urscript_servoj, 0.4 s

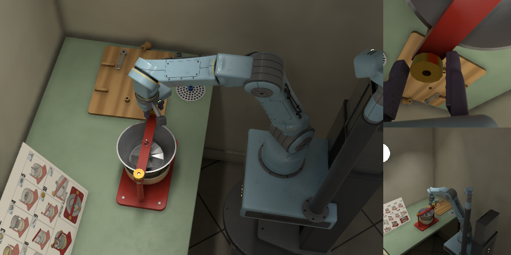R joints -41 21 -43 98 -7 79 12, 519 67 194, 0 0 -100, 66 75 0, 43. Torso joints 400. Base. Camera 324 932 1473, 4 -55 -84, -99 -13 4
servoj([-0.7132, 0.3687, -0.7542, 1.7173, -0.1185, 1.3735, 0.2143])
rq_move(102)
set_torso([0.400])
set_base([0.000, 0.000, 0.0000])

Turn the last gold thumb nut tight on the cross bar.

servoj([-0.5778, 0.2861, -0.5258, 1.7708, -0.2153, 1.3263, -0.5593])
